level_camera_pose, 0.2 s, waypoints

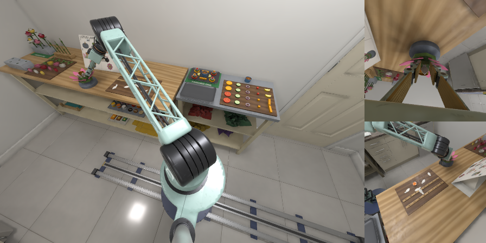R -829 624 989, -71 70 -11, 12 -4 -99, 32. Base. Camera 745, 0 81 58, 100 0 0
R293656497429570489512496401032 B500500500

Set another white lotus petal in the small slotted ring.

R295653498
